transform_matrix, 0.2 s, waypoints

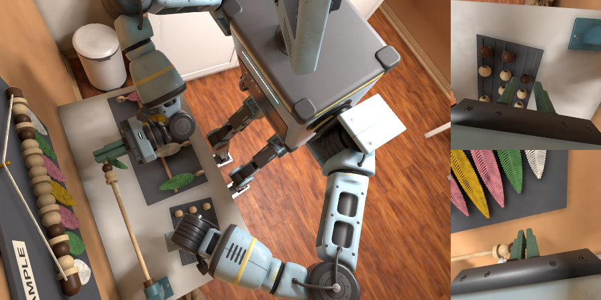R 580 -28 234, 99 -8 -11, -8 -100 -1, 5. L 481 244 49, -1 1 -100, 96 -27 -1, 36. Base. Camera 549 265 919, -34 -22 -92, -84 51 19
right matrix: 0.107 -0.082 0.991 0.580 -0.015 -0.997 -0.081 -0.028 0.994 -0.006 -0.108 0.234; gripper: 0.005
left matrix: 0.265 0.964 -0.005 0.481 0.964 -0.265 0.007 0.244 0.005 -0.007 -1.000 0.049; gripper: 0.036
base: 0.000 0.000 0.000

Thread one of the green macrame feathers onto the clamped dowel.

right matrix: 0.107 -0.083 0.991 0.581 -0.015 -0.997 -0.082 -0.023 0.994 -0.006 -0.108 0.233; gripper: 0.017
left matrix: 0.266 0.964 -0.013 0.482 0.964 -0.265 0.013 0.244 0.009 -0.015 -1.000 0.036
